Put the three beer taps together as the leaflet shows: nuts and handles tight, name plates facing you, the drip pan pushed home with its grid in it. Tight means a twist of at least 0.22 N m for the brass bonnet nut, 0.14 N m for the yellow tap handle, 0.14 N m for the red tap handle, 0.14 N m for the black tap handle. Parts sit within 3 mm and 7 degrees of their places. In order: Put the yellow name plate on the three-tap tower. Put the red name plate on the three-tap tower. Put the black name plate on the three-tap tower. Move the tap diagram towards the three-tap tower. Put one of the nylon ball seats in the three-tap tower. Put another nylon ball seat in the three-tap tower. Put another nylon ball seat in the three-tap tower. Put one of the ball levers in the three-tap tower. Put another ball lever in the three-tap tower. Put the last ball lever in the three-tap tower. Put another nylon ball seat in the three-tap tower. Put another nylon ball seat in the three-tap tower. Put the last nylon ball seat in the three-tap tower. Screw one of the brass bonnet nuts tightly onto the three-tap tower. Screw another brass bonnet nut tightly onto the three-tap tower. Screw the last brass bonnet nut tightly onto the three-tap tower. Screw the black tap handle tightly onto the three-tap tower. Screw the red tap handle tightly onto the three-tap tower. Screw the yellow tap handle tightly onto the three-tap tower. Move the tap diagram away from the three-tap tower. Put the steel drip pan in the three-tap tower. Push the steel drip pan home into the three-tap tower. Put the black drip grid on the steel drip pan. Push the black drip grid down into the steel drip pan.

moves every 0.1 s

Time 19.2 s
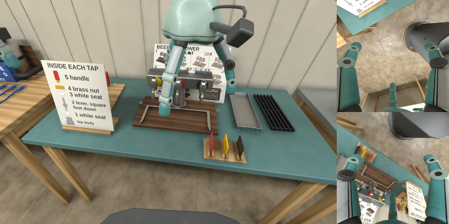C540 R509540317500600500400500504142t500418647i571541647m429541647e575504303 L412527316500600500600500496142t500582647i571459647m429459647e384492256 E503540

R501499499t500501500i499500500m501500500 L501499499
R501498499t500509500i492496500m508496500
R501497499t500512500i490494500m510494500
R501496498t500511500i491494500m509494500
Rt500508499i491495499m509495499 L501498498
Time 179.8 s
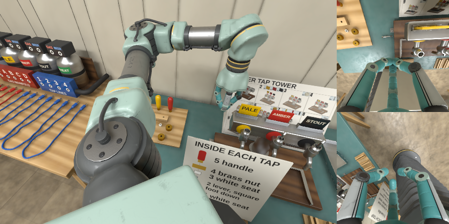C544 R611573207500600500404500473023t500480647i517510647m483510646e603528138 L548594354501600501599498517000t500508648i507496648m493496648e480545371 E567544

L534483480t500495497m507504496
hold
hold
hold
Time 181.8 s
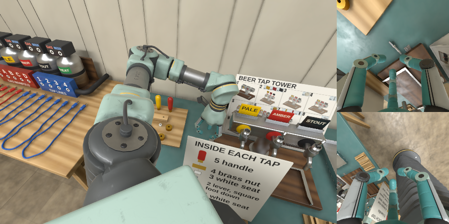C544 R611573207500600500404500473023t500480647i517510647m483510646e603528138 L541640360493600502543502590036t500526647i522487647m478487646e478562371 E567544

L489551507503476501500
L493538504502484501500
L496522501
hold
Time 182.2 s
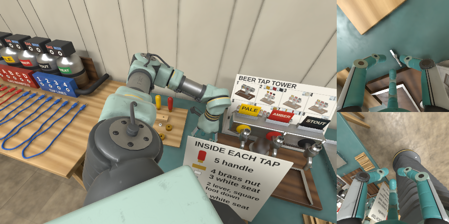C544 R611573207500600500404500473023t500480647i517510647m483510646e603528138 L538652362491600502526501596036t500526647i522487647m478487646e478568370 E567544

hold
hold
hold
L500508499500499500500
L500516499e507506499
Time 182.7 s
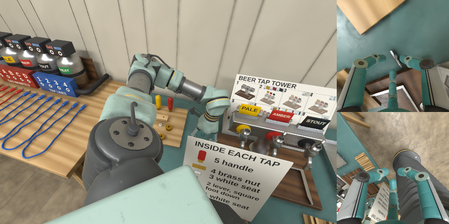C544 R611573207500600500404500473023t500480647i517510647m483510646e603528138 L539653362491600502526500597036t500526647i522487647m478487646e478568370 E567544

L500521499500498500500e508507499
L499519499
L499517499
L499514499
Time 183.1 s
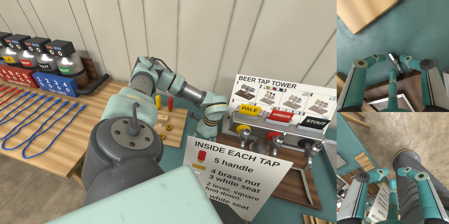C544 R611573207500600500404500473023t500480647i517510647m483510646e603528138 L538660362491600502524501597036t500526647i522487647m478487646e480571369 E567544

L499510499
hold
hold
Lt500496500i497502500m502502501
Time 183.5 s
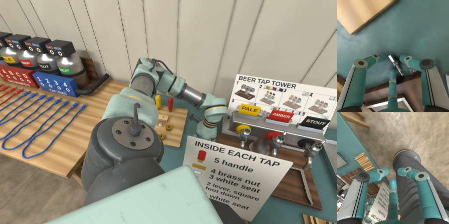C544 R611573207500600500404500473023t500480647i517510647m483510646e603528138 L539662362491600502524500597036t500526647i522487647m478487646e481572369 E567544

Lt500495500i496503500m503502501
L499500500t500495500
Lt500495500i496502500m504502500
Lt500495500i496502500m504503500
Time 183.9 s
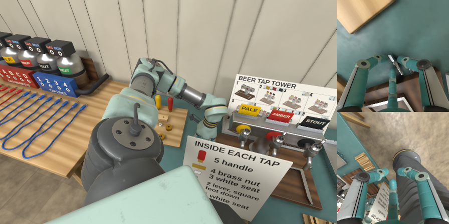C544 R611573207500600500404500473023t500480647i517510647m483510646e603528138 L539662362491600502524500597026t500520647i518490647m481489646e481572369 E567544

Lt500495500i496502500m504503500
Lt500495500i496502500m503502500
Lt500495500i496503500m503502500
Lt500500499i499500500m503502501
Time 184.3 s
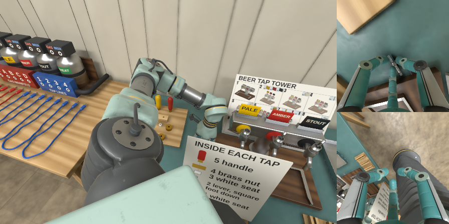C544 R611573207500600500404500473023t500480647i517510647m483510646e603528138 L539662362491600502524500597018t500516647i514491647m484490646e481572369 E567544

Lt500501499m503502500
Lm504503500
Lm505503500
Lm504503500
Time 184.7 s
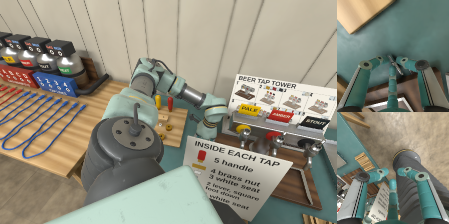C544 R611573207500600500404500473023t500480647i517510647m483510646e603528138 L539662362491600502524500597017t500518647i514491647m488492647e481572369 E567544

Lm504503500
Lm502502500
Lt500496499i496503498m504503498
Lt500493497i491506495m507505495
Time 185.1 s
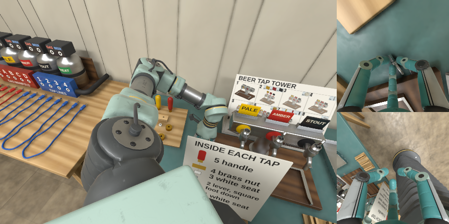C544 R611573207500600500404500473023t500480647i517510647m483510646e603528138 L539662362491600502524500597015t500518647i514491647m489493647e481572369 E567544

Lt500491496i489507494m510506494
Li493505496
Lt500494498i499502500m504505498
Li500502500m503506498
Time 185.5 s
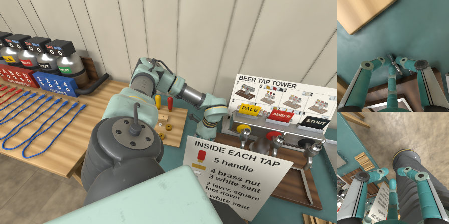C544 R611573207500600500404500473023t500480647i517510647m483510646e603528138 L539662362491600502524500597010t500517646i509493644m492493646e481572369 E567544

hold
Lt500493497i498504499m504507497
Lt500492496i497504498m505508496
Lt500491495m506508495
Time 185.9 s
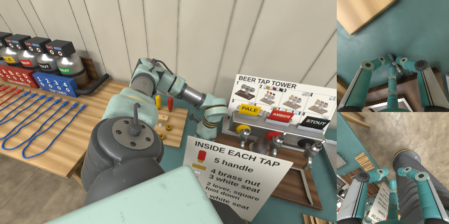C544 R611573207500600500404500473023t500480647i517510647m483510646e603528138 L539662362491600502524500597010t500517646i509493645m491494646e481572369 E567544

Lt500491496i497504498
Lt500494497i500503499m503507497
Li500503500m502507498
L500498499
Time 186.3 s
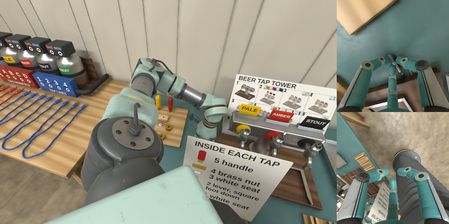C544 R611573207500600500404500473023t500480647i517510647m483510646e603528138 L539662362491600502524500597010t500517646i510494645m491494646e481572369 E567544

L500492500t500492497i500502500
L500486500
L499480500
L499477499
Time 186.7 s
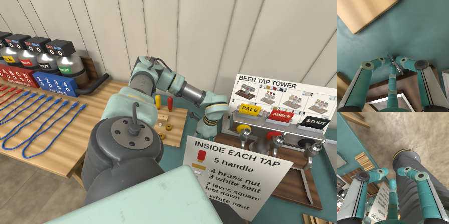C544 R611573207500600500404500473023t500480647i517510647m483510646e603528138 L539658362491600502524500597010t500517646i510493645m491494646e480571369 E567544

L499477499
L499479499i501503500
L499485499
hold
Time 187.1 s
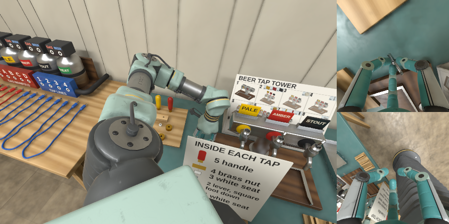C544 R611573207500600500404500473023t500480647i517510647m483510646e603528138 L539653362491600502524500597010t500517646i510493646m491494646e479568370 E567544

hold
hold
hold
L499485497500500499500
L498472494500500498500
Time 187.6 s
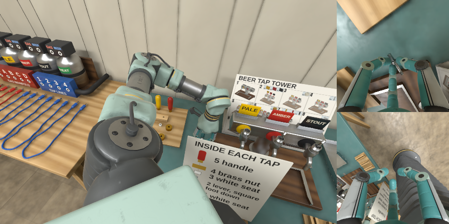C544 R611573207500600500404500473023t500480647i517510647m483510646e603528138 L538651361491600502524500597010t500517646i510493646m491494646e478568370 E567544

L497458492
L497451490500500498500
L496448490499500498500
L496446489499500498500
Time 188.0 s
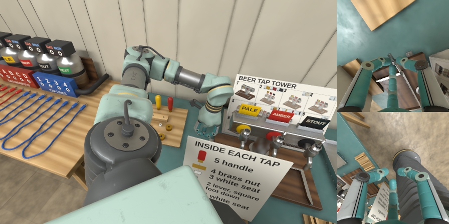C544 R611573207500600500404500473023t500480647i517510647m483510646e603528138 L538636359494600502524500597010t500517646i510493646m491494646e474562370 E567544

L496446490499500498500
L496445490499500498500
L496445490499500497500t500491496i501504499m504507497
L496445489m503506497
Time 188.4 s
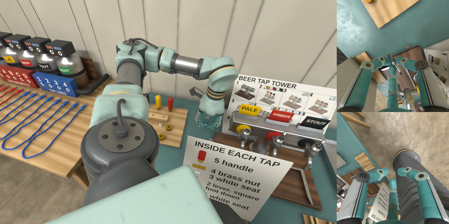C544 R611573207500600500404500473023t500480647i517510647m483510646e603528138 L537619356497600501524500597010t500517646i510494645m491494646e470557370 E567544

L496446489500500498500m504507497
L496447489500500498500t500492496m503507497
L496452490499500498500t500491496i500504499m504508496
L497459492t500493497i501503500m502506498
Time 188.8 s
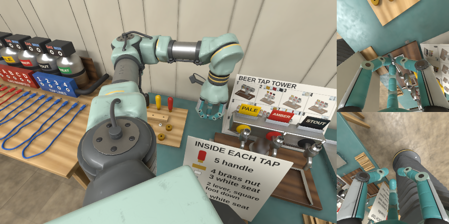C544 R611573207500600500404500473023t500480647i517510647m483510646e603528138 L536603353499600500524500597010t500517646i511494645m492494646e469553370 E567544

L498473494m503507497
L499485497m502506498
L499494498t500492496m502506497
hold
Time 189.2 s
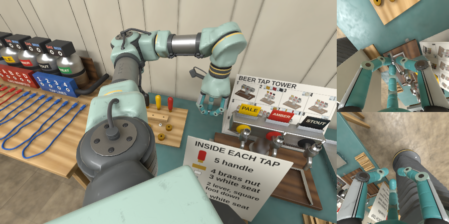C544 R612573207500600500404500473023t500480647i517510647m483510646e603528138 L536598352500600500524500597010t500517646i511494646m491494646e469552370 E567544

hold
hold
L500499499
L501499499 B500500501
L502499498500501499500 B500500503
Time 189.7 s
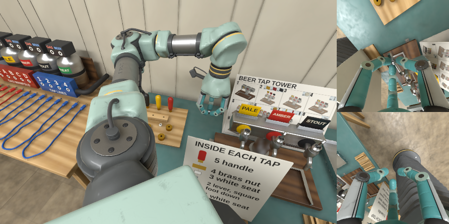C544 R611573207500600500404500473023t500480647i517510647m483510646e603528138 L536598352500600500524500597010t500517646i511494646m491494646e469552370 E567544

L504498498 B500500505
L505498497500502500500 B500500506
L507498496500502500500 B500500507
L508499496500502500500 B500500508
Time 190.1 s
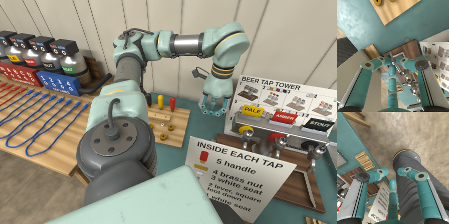C544 R611573207500600500404500473023t500480647i517510647m483510646e603528138 L538598351500600500526500597010t500517646i511494646m491494646e471552371 E567544

L510499495500502500500e513497501 B500500510
L511499495501503500500 B500500511
L513498494501503500500 B500500513
L514498493500504499500 B500500514
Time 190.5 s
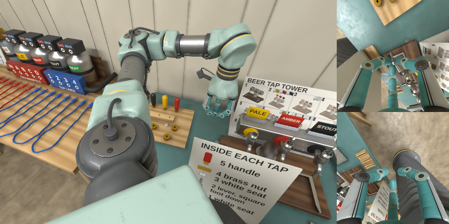C544 R611573207500600500404500473023t500480647i517510647m483510646e603528138 L541599350500600500528500596010t500517646i511494646m491494646e475551371 E567544

L516498492500504500500 B500500515
L517499492500504500500 B500500516
L518499491500504500500 B500500518
L519499491500505500500 B500500519
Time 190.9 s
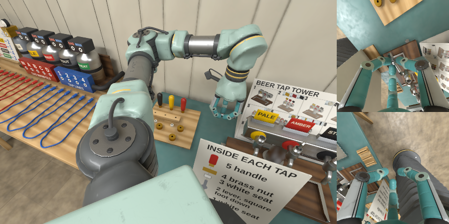C544 R611574207500600500404500473023t500480647i517510647m483510646e602528138 L547599348500600500533500594010t500517646i511494646m491494646e482551371 E567544

L520499490500505499500 B500500520
L521498489500506499500 B500500520
L521498488500505499500 B500500521
L522498487500506500500 B500500522
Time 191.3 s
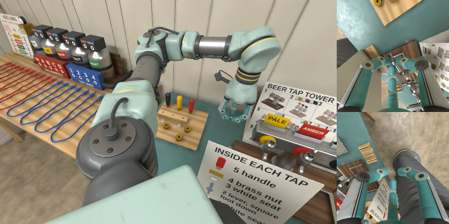C544 R611574207500600500404500473023t500480647i517510647m483510646e603528138 L553599345500600500538500592010t500517646i511494646m491494645e488551371 E567544

L523499486500506500500 B500500524
L524499485500506500500 B500500524
L524499485500506500500 B500500524
L524499484500506500500 B500500525
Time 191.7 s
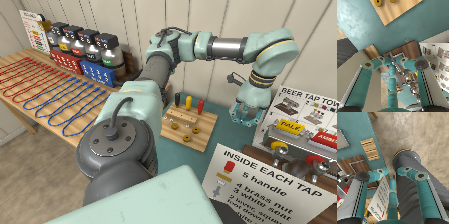C544 R611574207500600500404500473023t500480647i517510647m483510646e602528137 L562599340500600500545500589010t500517646i511494646m491494645e499550370 E567544

L524498483500506500500 B500500526
L525498483500507499500 B500500526
L525498482500507499500 B500500525
L525499481500507499500 B500500526
